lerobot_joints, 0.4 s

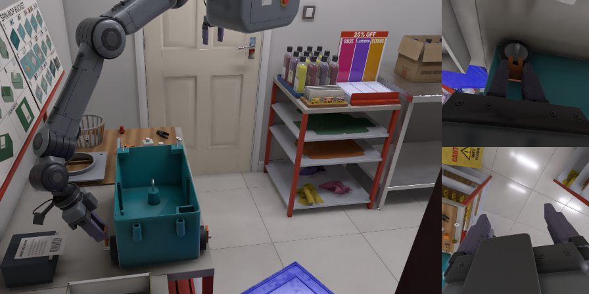R joints 101 49 -118 95 -70 6 135, 502 -329 343, 0 0 -100, 0 -100 0, 94. L joints -14 74 -83 42 -15 53 -47, -105 693 98, -26 -39 -89, 83 -56 0, 25. Torso joints 708. Base. Camera -860 1056 795, 60 -65 -48, -72 -69 4
{"right_j1.pos": 101.3, "right_j2.pos": 49.1, "right_j3.pos": -118.2, "right_j4.pos": 95.3, "right_j5.pos": -69.9, "right_j6.pos": 5.6, "right_j7.pos": 135.5, "right_grip.pos": 100, "left_j1.pos": -13.8, "left_j2.pos": 73.5, "left_j3.pos": -83.4, "left_j4.pos": 42.5, "left_j5.pos": -14.8, "left_j6.pos": 53.0, "left_j7.pos": -47.5, "left_grip.pos": 27, "t1.pos": 708.0, "forward.pos": 0.0, "left.pos": 0.0, "turn_left.pos": 0.0}

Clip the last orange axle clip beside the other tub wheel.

{"right_j1.pos": 101.3, "right_j2.pos": 49.1, "right_j3.pos": -118.2, "right_j4.pos": 95.3, "right_j5.pos": -69.9, "right_j6.pos": 5.6, "right_j7.pos": 135.5, "right_grip.pos": 100, "left_j1.pos": -13.4, "left_j2.pos": 72.7, "left_j3.pos": -83.7, "left_j4.pos": 41.3, "left_j5.pos": -14.9, "left_j6.pos": 53.3, "left_j7.pos": -47.6, "left_grip.pos": 14, "t1.pos": 708.0, "forward.pos": -0.1, "left.pos": -0.2, "turn_left.pos": 0.0}
